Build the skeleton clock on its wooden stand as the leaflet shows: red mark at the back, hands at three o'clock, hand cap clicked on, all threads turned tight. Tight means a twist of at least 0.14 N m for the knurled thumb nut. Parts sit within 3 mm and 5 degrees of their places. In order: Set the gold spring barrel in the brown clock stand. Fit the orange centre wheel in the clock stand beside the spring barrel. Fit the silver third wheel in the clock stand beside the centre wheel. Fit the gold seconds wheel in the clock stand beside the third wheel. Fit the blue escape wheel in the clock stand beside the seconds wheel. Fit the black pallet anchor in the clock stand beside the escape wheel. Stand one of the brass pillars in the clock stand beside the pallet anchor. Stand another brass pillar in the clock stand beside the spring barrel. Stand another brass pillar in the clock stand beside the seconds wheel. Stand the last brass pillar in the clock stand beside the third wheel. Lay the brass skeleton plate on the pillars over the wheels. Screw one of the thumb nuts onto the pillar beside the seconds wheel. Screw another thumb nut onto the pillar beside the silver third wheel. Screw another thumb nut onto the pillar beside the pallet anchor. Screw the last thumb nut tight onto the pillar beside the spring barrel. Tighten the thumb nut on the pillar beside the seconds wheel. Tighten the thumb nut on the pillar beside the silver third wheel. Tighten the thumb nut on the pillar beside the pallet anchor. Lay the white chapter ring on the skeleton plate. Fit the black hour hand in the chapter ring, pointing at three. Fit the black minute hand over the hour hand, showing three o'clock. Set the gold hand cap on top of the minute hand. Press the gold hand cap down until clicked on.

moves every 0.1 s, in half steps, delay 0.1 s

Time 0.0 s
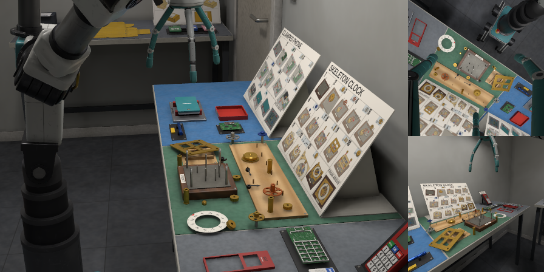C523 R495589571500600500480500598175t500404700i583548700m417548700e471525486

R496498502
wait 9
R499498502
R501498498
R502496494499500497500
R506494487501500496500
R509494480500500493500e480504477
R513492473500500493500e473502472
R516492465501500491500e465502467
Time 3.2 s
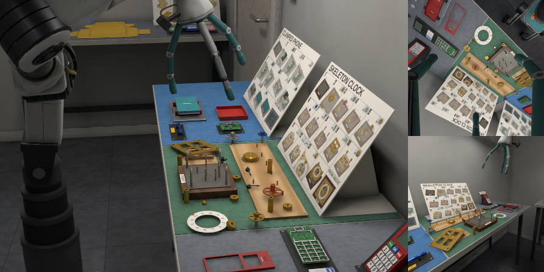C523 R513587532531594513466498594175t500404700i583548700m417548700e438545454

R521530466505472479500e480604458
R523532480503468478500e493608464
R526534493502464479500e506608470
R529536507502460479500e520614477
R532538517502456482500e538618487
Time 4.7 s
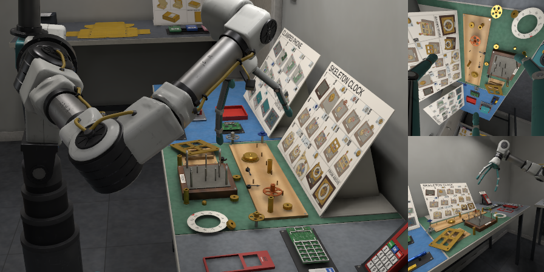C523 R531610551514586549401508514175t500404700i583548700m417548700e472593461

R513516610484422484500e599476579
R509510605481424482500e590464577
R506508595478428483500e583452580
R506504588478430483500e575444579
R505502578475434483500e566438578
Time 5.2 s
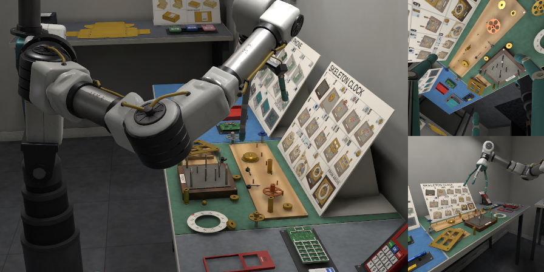C523 R533614571499591542409516462175t500404700i583548700m417548700e491586477

R503500567474438485500e555434573
R504498558474444485500e547432573
R504494548474448485500e537432566
R505492539474452485500e530428563
R507492533475456488500e521432555
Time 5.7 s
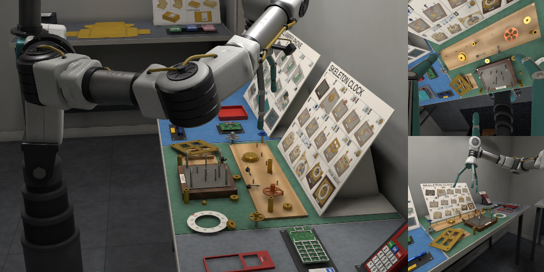C523 R534614582494597524433514427175t500404700i583548700m417548700e501573491

R507490526476462489500e518438553
R507490519478468490500e512442547
R507488514480472491500e510450543
R507488512481476492500e504456534
R506490509484480494500e506464531
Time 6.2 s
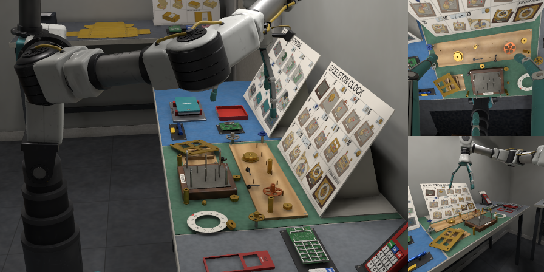C523 R536613585497600508453506412175t500404700i583548700m417548700e503561501

R504490505487484494500e500470522
R502492504491488496500e500478514
R501494503
R501496503497496498500
hold
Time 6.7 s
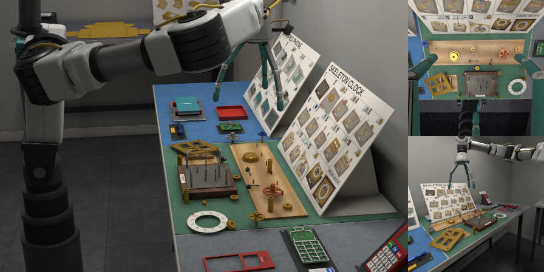C523 R537612585499600501462500408175t500404700i583548700m417548700e503557505

hold
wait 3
R496496502
R493494503
hold
hold
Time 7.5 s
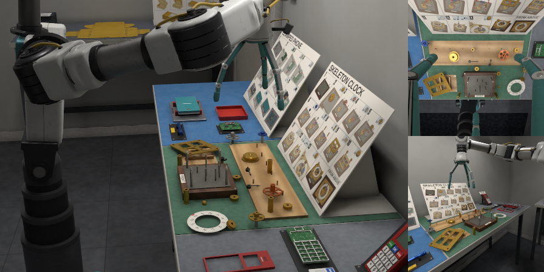C523 R537612585500600500462500407175t500404700i583548700m417548700e503556505

hold
hold
R499526519t500504500i496498500m504498500
R500556536500502500500t500510500i491495500m509495500
R502590554t500512500i490494500m510494500
R503604564t500511500i491494500m509494500
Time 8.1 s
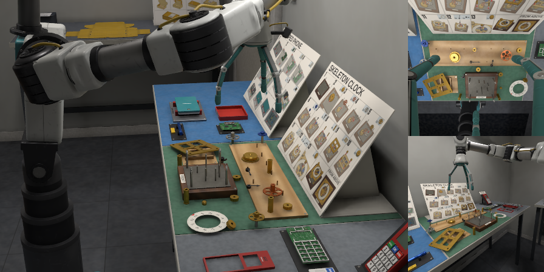C523 R537618589500600500462500408159t500414700i574543700m426543700e505559508

R501598559500502500500t500511500i491495500m509495500
R500584550t500511500i490495500m510495500
R498570542t500511500i490495500m510495500
R499564538501502498500t500511500i490494500m510494500
R499560538t500511500i491494500m509494500
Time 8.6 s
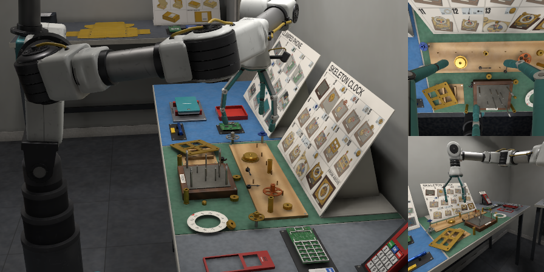C523 R538635599500600500461500408125t500432700i560535700m440535700e509566515

R500560536t500511500i490494500m510494500e513526528
R500560536500502500500t500511500i490494500m510494500e512522529
R500560536t500511500i490494500m510494500e512524532
R500556536t500512500i490494500m510494500
R498556535t500512500i490494500m510494500
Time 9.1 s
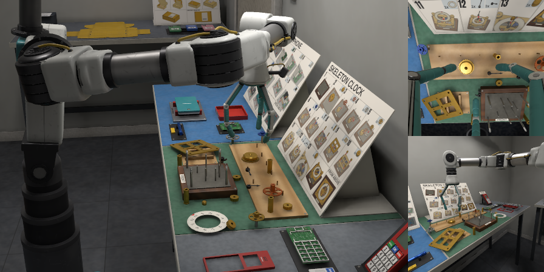C523 R538647606500600500460500409088t500450700i544525700m456525700e512571521

R499554531t500512500i490494500m510494500
R500550529t500512500i489494500m511494500
R500548524500502500500t500505499i493496499m507496499
R499546523t500519496i477487494m523487494
R499534516t500502500i498499500m502499500
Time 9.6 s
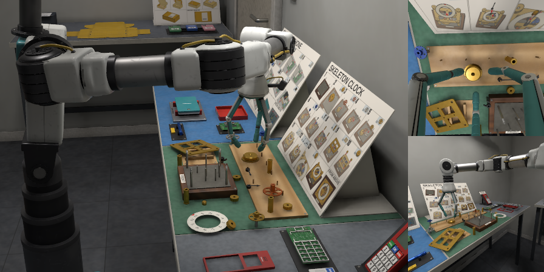C523 R538657611499600500459500409050t500468698i527515698m473515698e513576526

Rt500513498i485492497m515492497
Rt500492502i510506503m490506503
hold
hold
hold
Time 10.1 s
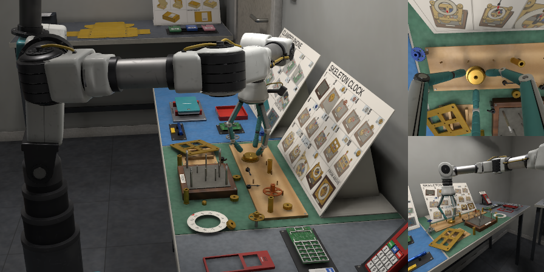C523 R539660612499600500459500409054t500467699i529517699m471517699e514577527

R496510502499500497500
R493520503
R492528502
R493528503
R496520502
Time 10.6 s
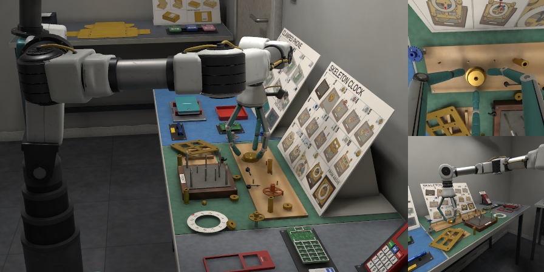C523 R538664612500600500459500409055t500466699i529517700m471517700e514579527

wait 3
R497498501
hold
Rt500503500i498498500m502498500
Rt500505500i496497500m504497500
Rt500505500
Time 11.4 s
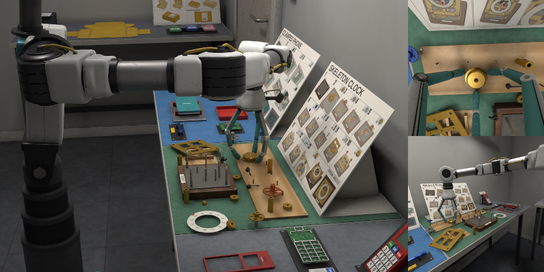C523 R538665612500600500459500409052t500468699i529516700m471516700e514580527

Rt500505500i495498500m505498500
Rt500505500i495498500m505498500
Rt500505500i495498500m505498500
R497498501t500501500i500499500m504497500
Rt500503499i496497499m504497499
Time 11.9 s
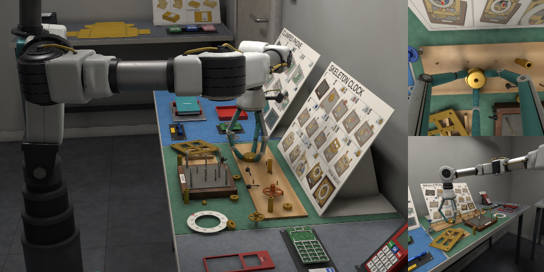C523 R538665612500600500459500409040t500475700i523514700m477513700e514580527

Rt500510497i487492496m512493496
Rt500516495i480489493m518490493
Rt500512497i484491495m514492495
hold
Rm515492495
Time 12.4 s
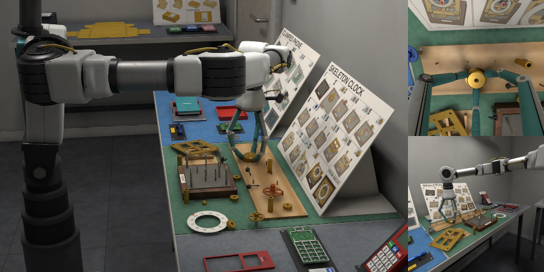C523 R538665612500600500459500409037t500476699i522513699m479512699e514580527

R497494501i484490495
R497482501t500512497m516492495
R496466499m516491495
R488444492500504500500i483490495m517491495
R476428482500510500500t500513496i482489494m517491494
R451418462500518500500t500514496i481489494m518490494
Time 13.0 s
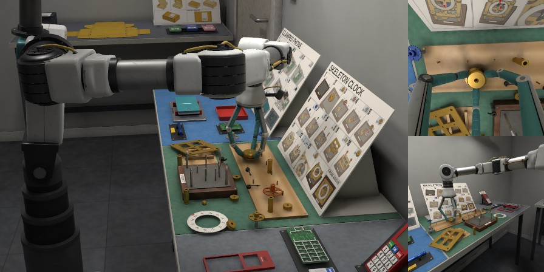C523 R537660611500600500458500409037t500476699i522513699m479512699e513577525

R424416442500526500500t500516496i479487493m520489493
R403422425500530500500t500515496m521488493
R393426416500534500500e464456399
R389430411499534502500
R387436410499536502500
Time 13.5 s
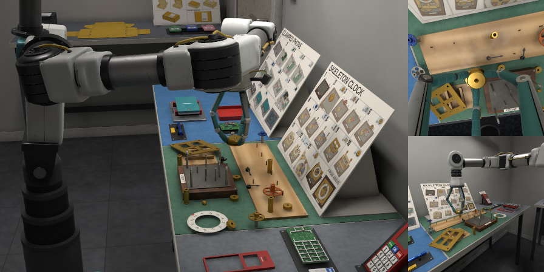C523 R522646599501600501442501418036t500477699i522513699m479512699e508568509

R386460411499534502500
R391492415499534502500
R415536436499532502500
R446568459499528502500
R472580481499520502500
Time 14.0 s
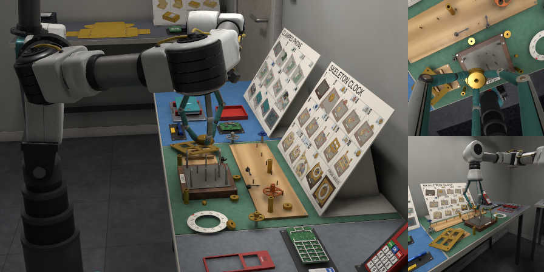C523 R503643583501600501426501433036t500477699i522513699m479512699e501568494

R487572494499512502500e501534488
R493546500e501518496
hold
R496508502
hold
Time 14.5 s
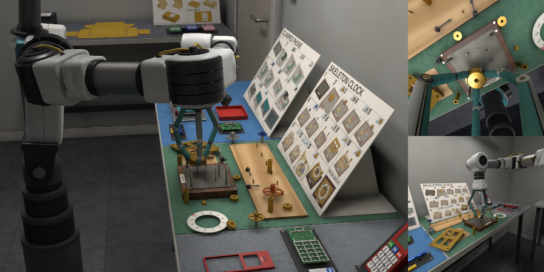C523 R501654581500600500421500439036t500477699i522513699m479512699e502572493

hold
Ri479487492m521489492
hold
R497498501
R498500499
R498502499
R500504500
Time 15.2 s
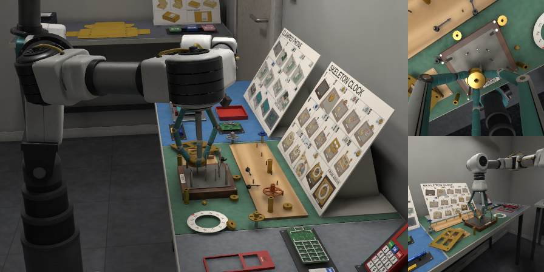C523 R501654581500600500421500439036t500477699i522513699m479513699e501572493

R499504502
R499504502
hold
R496502502
R496506502
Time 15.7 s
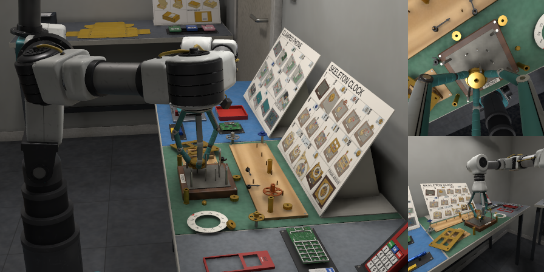C523 R501655581500600500421500439036t500477699i522513699m479513699e502573493

R496508502
R499512502
R499512502
R499512502
R499512502
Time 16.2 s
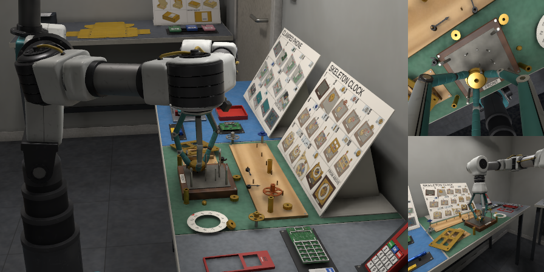C523 R501657581500600500421500439036t500477699i522513699m479513699e502574493

R497514501
R497512501
R497510501500500500500
R499506502
hold
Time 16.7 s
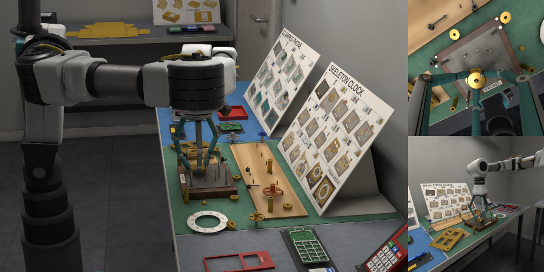C523 R501660581500600500421500439036t500476699i522513699m479512699e502575494

hold
hold
Rt500514496m522490492
hold
Rt500507499i489493497m511495497
Rt500500501i499500500m500499500
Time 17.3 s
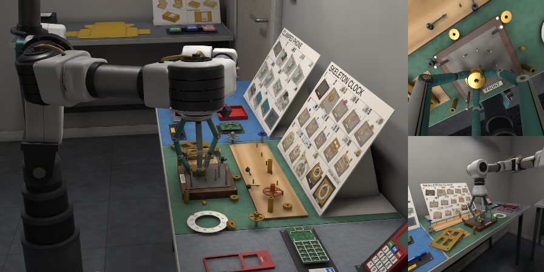C523 R501661581500600500421500439036t500477699i522513699m479513699e502575494

Rt500499500i501501500m499500500
Rt500499499i501501500m499501500
Rt500498499i502501500m499501500
Rt500498500m499501500
Rt500498500m499501500
Rm499501500
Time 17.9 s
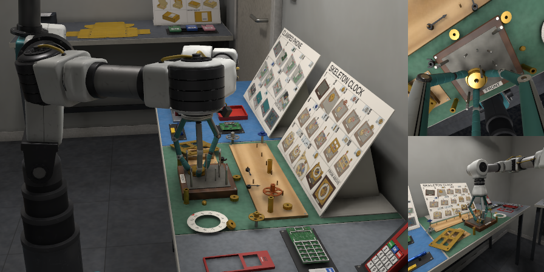C523 R501661581500600500421500439044t500473699i525515700m476515700e502575494

R497484501t500498501i501500500m499500500
R497458501m499500500
R503424499500498500500m499500500
R513394492500496500500t500499500
R538394480500492500500e476458472
R573420460500490500500
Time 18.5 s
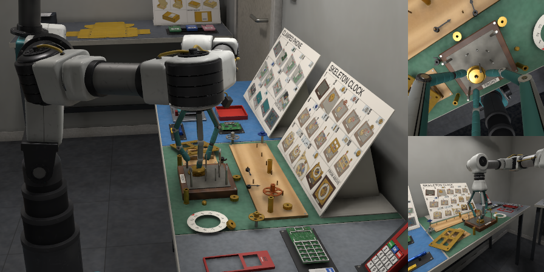C523 R502650580500600500422500438046t500470700i525515700m475515700e500570491

R601458443499488502500
R621496432499488502500
R628520427500488500500
R629532426498488499500
R627536426499488497500
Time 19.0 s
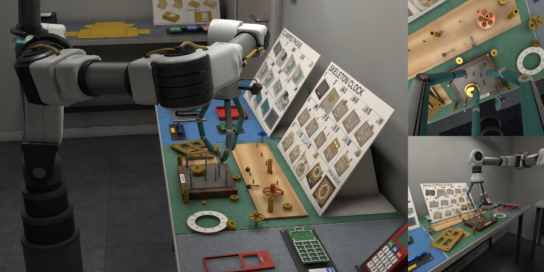C523 R522644569499600500427500432047t500470700i525515700m475515700e496572484

R624538429499490497500e493522486
R610540437499490497500e497516493
R591538448499492497500e501516498
R563530463
R536518478
